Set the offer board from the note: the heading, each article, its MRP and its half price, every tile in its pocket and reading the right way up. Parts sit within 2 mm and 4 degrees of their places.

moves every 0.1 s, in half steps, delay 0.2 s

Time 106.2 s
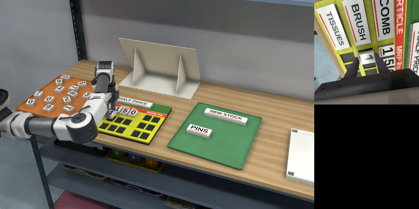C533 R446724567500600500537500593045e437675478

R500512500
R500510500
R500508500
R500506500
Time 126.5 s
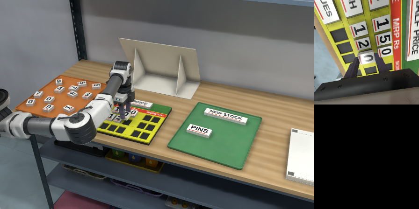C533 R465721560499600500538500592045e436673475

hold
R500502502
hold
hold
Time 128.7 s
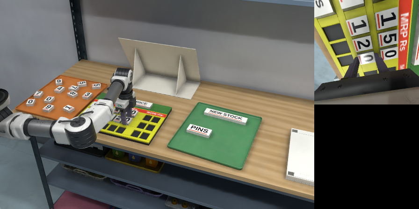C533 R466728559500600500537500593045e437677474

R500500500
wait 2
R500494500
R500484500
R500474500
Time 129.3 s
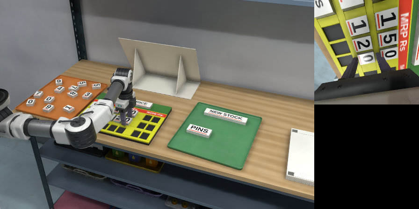C533 R466728559500600500537500593054e437677474

R500470502
R495470503500504500500
R487472505500510500500
R477478509500516500500
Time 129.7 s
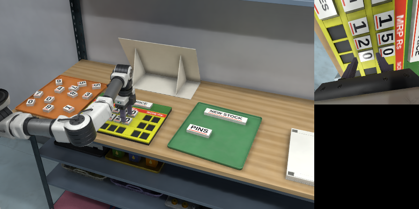C533 R466723560500600500537500593054e436674475

R469484511500522500500
R460492515500528500500
R453496518500534500500
R450498521500536502500
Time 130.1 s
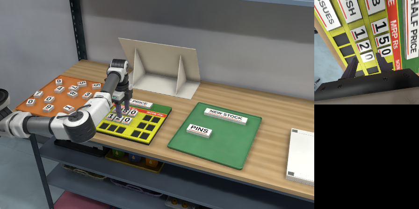C533 R461718561500600500547500588054e436671475

R450498521500534502500
R450500521500534500500
R450500519500536500500
R448500519502536500500
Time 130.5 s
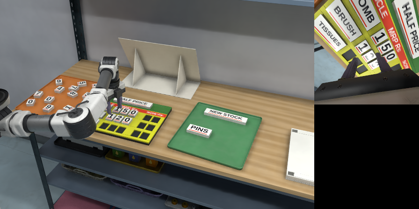C533 R450718566500600500568500573054e436669477

R448500521502536500500
R450500521500536502500
R450500519500536502500e503494521
R450500519500534500500
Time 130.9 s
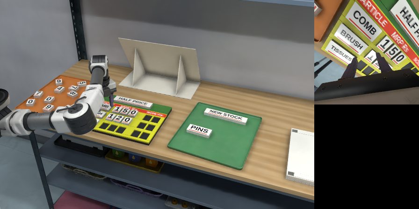C533 R439717570500600500586499552054e436666480

R450500519500534500500
R450500521502536500500
R450500521502536500500
R448500521500536502500
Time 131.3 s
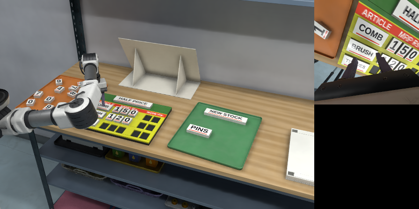C533 R428717574500600500596500527054e437663485

R448500519500536502500
R450500519500534500500
R450500519500534500500
R450500521500536502500
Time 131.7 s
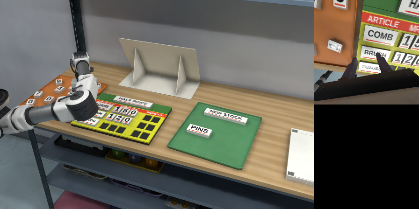C533 R417717579500600500600500500054e437659491

R450500521501536502500
R450504519502536500500e502502535
R450508519500534500500e509520541
R452512520500532500500e505514542
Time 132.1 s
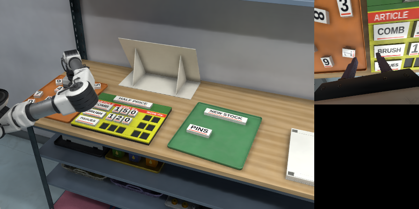C533 R406718583500600500596500473054e436655498

R459516517500530500500
R466518513500524500500
R475518511500518500500
R484516507500512502500
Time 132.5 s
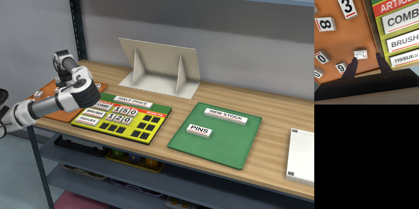C533 R396720587500600500587500450054e436657507

R491510504
R496504501502502500500
hold
R500500500
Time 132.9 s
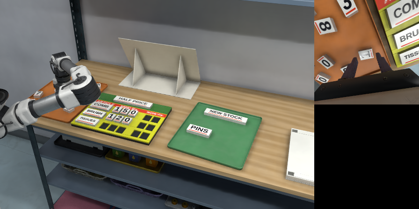C533 R392723589500600499582500442054e436656511

hold
hold
R500510500
R500520500
R500524502
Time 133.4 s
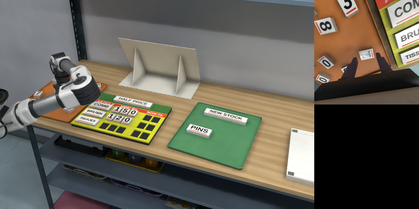C533 R392723589500600500581500442054e436656511

R500522500
R500518500
R502514500
hold
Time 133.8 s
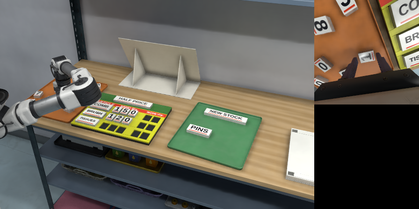C533 R392728589500600500581500442054e437658511

hold
R500500500500500500481
hold
hold
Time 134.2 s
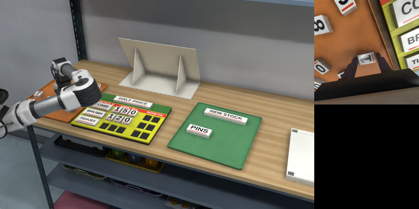C533 R392730589500600500581500442054e437659512

hold
hold
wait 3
R500492500
R500484500
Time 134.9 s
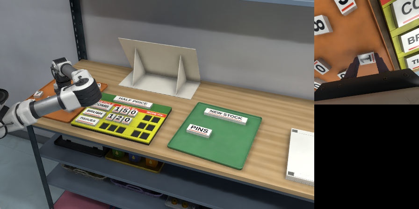C533 R392730589500600500581500442045e437659512

R500472500
R500466498
R505466495500504500500
R511470490498510500500
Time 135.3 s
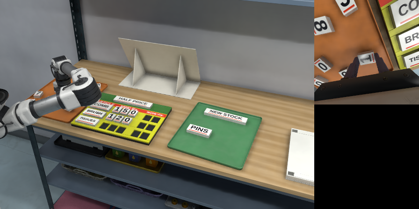C533 R392727589500600500581500442045e436658511

R520476484498518500500
R530482478500524500500
R539490472500530500500e505508452
R545494467500534500500e512532449
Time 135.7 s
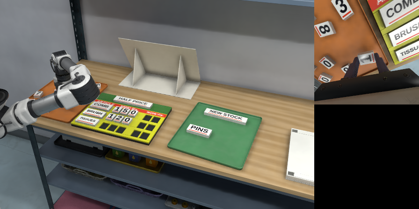C533 R394720587500600500577500436045e436654507

R547498464500536500500e508530446
R547500464500536500500
R545500465500536500500
R545500465500538500500
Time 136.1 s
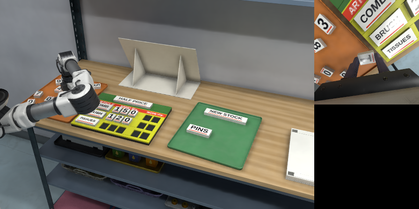C533 R404718580500600500559500419045e437658496

R547500464500538500500
R547500464498536500500
R547500464498536500500
R547500464500538500500
